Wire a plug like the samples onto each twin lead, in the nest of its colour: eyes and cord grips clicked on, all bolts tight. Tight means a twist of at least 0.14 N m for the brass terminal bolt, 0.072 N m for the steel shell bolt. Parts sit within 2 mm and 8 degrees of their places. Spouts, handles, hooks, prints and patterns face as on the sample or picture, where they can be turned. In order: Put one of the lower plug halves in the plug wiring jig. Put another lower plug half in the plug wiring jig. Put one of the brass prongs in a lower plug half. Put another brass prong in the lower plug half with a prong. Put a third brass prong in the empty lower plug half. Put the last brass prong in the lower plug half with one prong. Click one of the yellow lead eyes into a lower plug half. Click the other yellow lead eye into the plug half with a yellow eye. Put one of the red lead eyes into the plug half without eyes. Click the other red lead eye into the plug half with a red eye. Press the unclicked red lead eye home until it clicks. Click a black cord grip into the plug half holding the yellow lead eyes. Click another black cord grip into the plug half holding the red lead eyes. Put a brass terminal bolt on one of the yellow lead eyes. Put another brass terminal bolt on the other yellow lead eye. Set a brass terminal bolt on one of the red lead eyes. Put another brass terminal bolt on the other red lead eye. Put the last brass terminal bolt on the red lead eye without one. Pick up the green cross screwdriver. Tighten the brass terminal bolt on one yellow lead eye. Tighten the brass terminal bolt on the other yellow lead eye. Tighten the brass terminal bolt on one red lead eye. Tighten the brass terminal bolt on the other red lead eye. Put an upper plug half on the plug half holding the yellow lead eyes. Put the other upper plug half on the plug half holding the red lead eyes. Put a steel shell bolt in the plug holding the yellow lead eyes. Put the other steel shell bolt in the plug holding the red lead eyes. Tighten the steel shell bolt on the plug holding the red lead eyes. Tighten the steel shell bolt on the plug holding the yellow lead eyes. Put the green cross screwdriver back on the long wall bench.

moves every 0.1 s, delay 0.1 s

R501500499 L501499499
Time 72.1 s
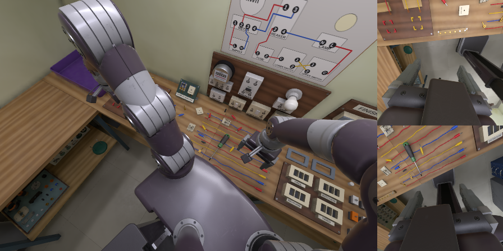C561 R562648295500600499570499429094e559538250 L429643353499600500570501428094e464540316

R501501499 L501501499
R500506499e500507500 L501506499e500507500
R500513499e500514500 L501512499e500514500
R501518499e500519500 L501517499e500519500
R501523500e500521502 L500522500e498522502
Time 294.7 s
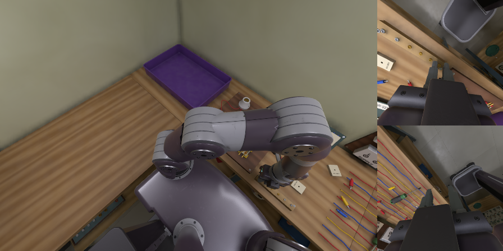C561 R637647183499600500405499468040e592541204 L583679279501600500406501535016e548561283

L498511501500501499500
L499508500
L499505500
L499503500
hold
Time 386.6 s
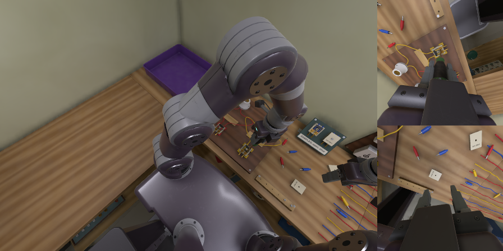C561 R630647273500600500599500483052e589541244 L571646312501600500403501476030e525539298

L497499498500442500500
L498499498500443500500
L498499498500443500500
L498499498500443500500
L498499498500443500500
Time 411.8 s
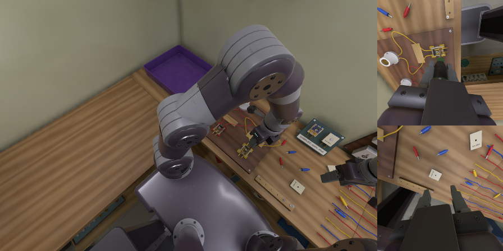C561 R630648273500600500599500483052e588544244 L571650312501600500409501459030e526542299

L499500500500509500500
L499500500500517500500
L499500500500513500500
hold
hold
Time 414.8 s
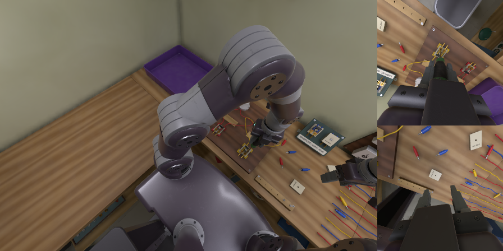C561 R630648273500600500599500483052e588544244 L572650312501600500409501541030e526542299

L500500499500518500500
L499500499500512500500
L499500500
hold
L499500500500500500500
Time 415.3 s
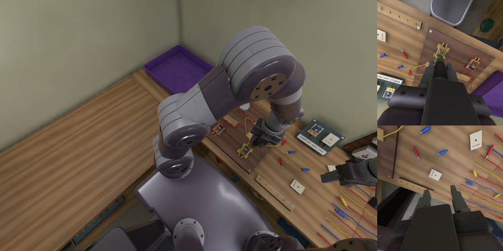C561 R630648273500600500599500483052e588544244 L572650311501600500417501556030e526542299

L499500500500502500500
L499500499500510500500
L499500499501516500500
L499500499500512500500
L499500500
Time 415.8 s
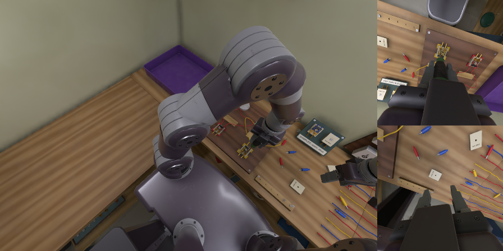C561 R630648273500600500599500483052e588544244 L572650311501600500425500566030e526543299

hold
hold
L499500500500509500500
L499500499500517500500
L499500499501513500500
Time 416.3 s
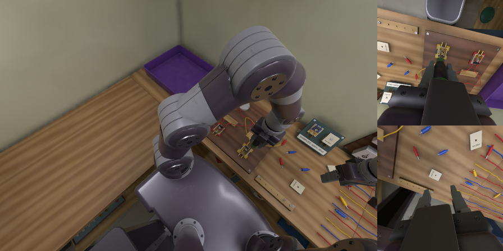C561 R630648273500600500599500483052e588544244 L572650311501600500432501573030e526543299

hold
hold
L499497501500495499500
L499494501500488499500
L498494500500471500500
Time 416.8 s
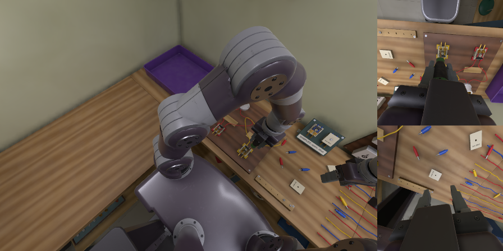C561 R630648273500600500599500483052e588544244 L572650311501600500438500578030e526542298

L498497500500454500500
L498499500500446500500
L498499500500445500500
L498499500500446500500
L497499500500446500500
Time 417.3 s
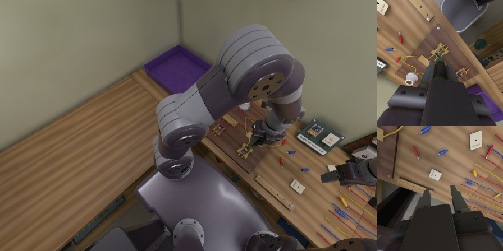C561 R630648273500600500599500483052e588544244 L571649311501600501400501508030e525542298

L497499499499445500500
L498500499499449500500
L498503499500469500500
L499505499
L499503500500506500500
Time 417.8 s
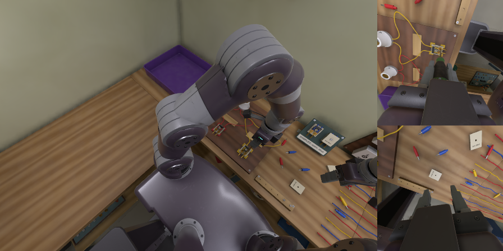C561 R630648273500600500599500483052e588544244 L571650311501600500431501427030e525542298

L499503500500515500500
L499503500500512500500
hold
hold
L499501500500495500500
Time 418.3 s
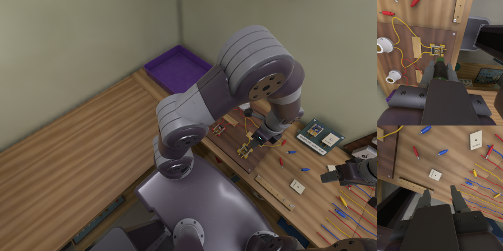C561 R631648273500600500599500483052e588544244 L571650311501600500423501437030e525542299

L499499500500490500500
L499496500
L499494500500498499500
L499493499
L499494499
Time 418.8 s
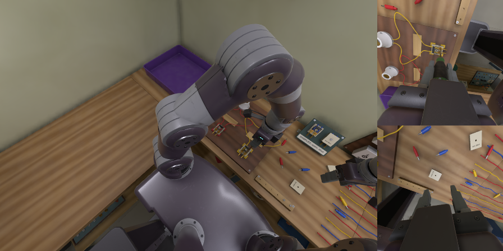C561 R630648273500600500599500483052e588544244 L571649311501600500429501430030e524542298

L499496500
L499498500
hold
hold
L498492500500498500500
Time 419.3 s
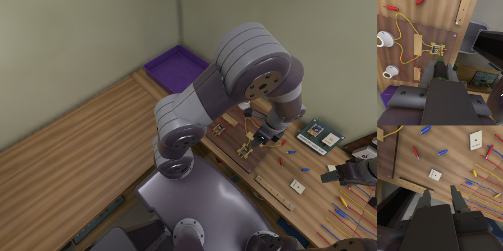C561 R630648273500600500599500483052e588544244 L571647311501600500429501430030e523541298

L498486500500494500500
L498486500500484500500
L498488501500474500500
L498492502500467500500
L497497502500464500500
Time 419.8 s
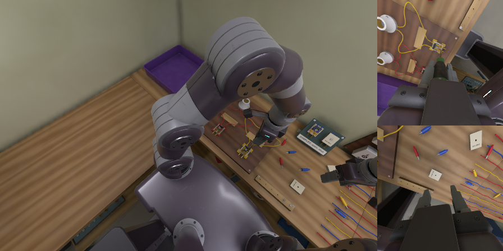C561 R630648273500600500599500483052e588544244 L570641312501600500453501411030e520539297

L496499502500463500500
L496499502500463500500
L497499502500463500500
L497499502500462500500
L497499503500462500500
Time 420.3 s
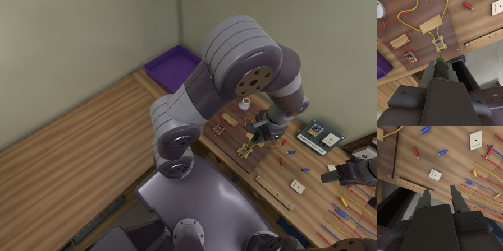C561 R630648273500600500599500483052e588544244 L569641313501600501523501403030e519539297

L496499502500463500500
L496499502500463499500
L497499502500463499500
L497499502499462500500
L497499502499462500500
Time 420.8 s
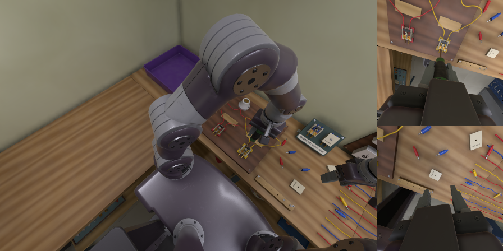C561 R630648273500600500599500483052e588544244 L568641315501600501582500442030e518538298

L497499502500463500500
L496499502501463500500
L496499502500462500500
L497499502500462500500
L497499502500463500500
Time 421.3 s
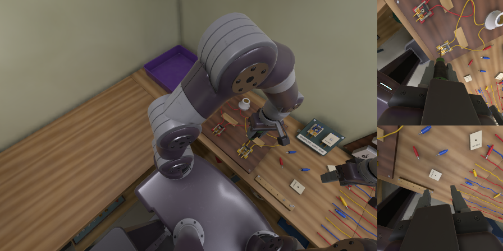C561 R630648273500600500599500483052e588544244 L566641316501600500599499511030e518538298

L497499502500464499500
L497499501500467499500
L496500501500470500500
L497500501500476500500
L498500501500482500500
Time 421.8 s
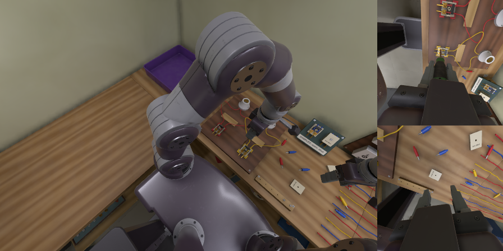C561 R630648273500600500599500483052e588544244 L565641317501600500574499568030e517538299

L498501500500489500500
L499502500500495500500
L499502500500498500500
hold
hold
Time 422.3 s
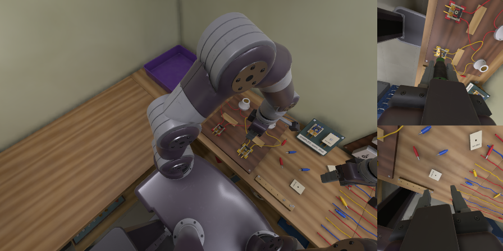C561 R630648273500600500599500483052e588544244 L565642317501600500563499578030e517538299

hold
L504499494
L509500489
L512503485
L513504483
L509505488
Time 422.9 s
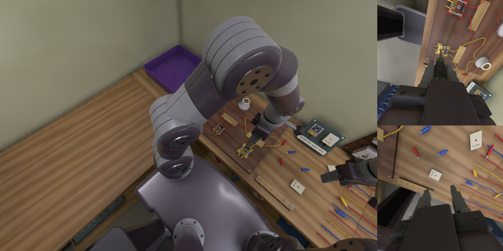C561 R630648273500600500599500483052e588544244 L569643313500600501563499578030e520539298

L503506495
L500503499
hold
hold
hold
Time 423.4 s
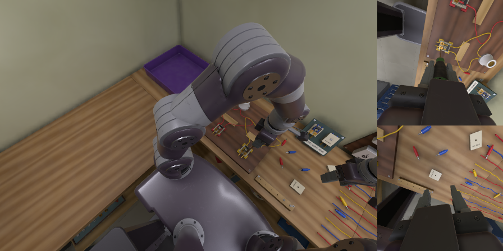C561 R630648273500600500599500483052e588544244 L571646310501600500563499578030e523541297

hold
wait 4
L499505499
L499509499
L499508500
L499504500
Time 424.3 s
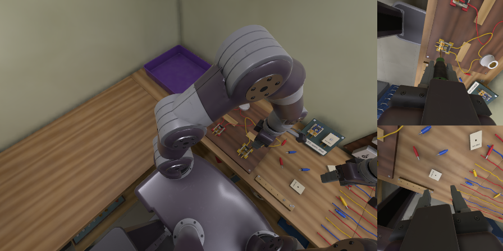C561 R630648273500600500599500483052e588544244 L572648310501600500563499578030e524542297

L499503500
L499502499
L499502499
L498502500
L498502500
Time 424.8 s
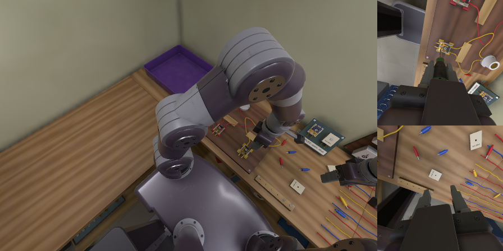C561 R630648273500600500599500483052e588544244 L572650310501600500563499578030e525543298

hold
hold
L499502500500508500500
L499502500501515500500
L498502499501511500500
hold
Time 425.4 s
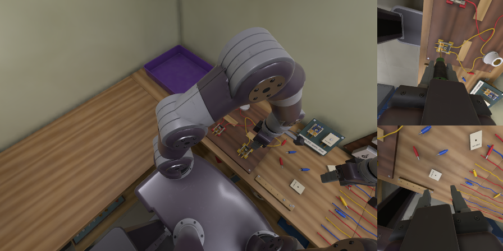C561 R631648273500600500599500483052e588544244 L572650310501600500571499570030e526543298

L499501500
hold
L499501500500502499500
L498501500500510499500
L499501500500516500500
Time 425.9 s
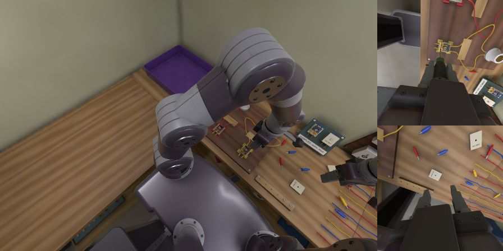C561 R631648273500600500599500483052e588544244 L571650310501600501574499567030e526543298

L499501500500512500500
hold
hold
L499501500500510500500
L499501500500518500500
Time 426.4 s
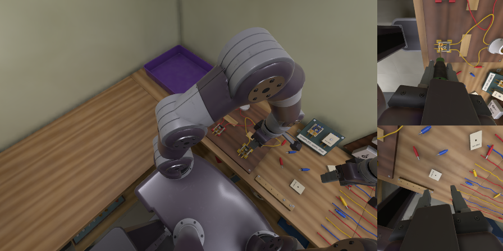C561 R631648273500600500599500483052e588544244 L571650310501600501584499555030e525543298

L499501500500513500500
hold
hold
L498501500500509499500
L498501500500517499500
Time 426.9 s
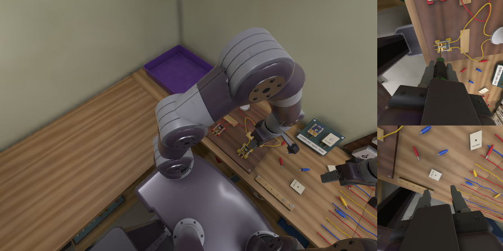C561 R631648273500600500599500483052e588544244 L571650310501600500592499539030e526543298

L499501500500513500500
hold
hold
hold
L499501500500510499500
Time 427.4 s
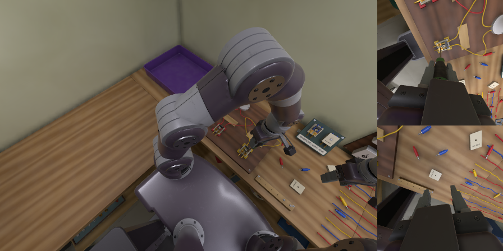C561 R631648273500600500599500483052e588544244 L571650310501600500597499524030e525543298

L498501500500518499500
L499501500500512499500
L499501499500504500500
hold
hold
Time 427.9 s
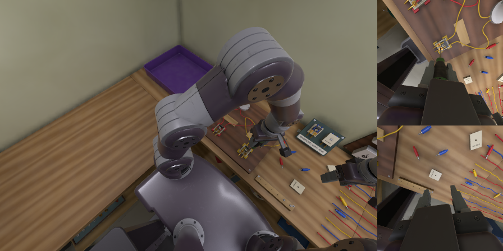C561 R631648273500600500599500483052e588544244 L571650310501600500600499507030e525543298

L499501500500510499500
L499501500500518500500
L499501500500512500500
hold
L499501500500501499500
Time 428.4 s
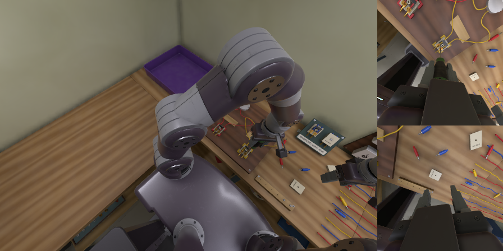C561 R631648273500600500599500483052e588544244 L571650310501600501600499490030e525543298

hold
hold
L499501500500509500500
L499501500500517500500
L499501500500513500500
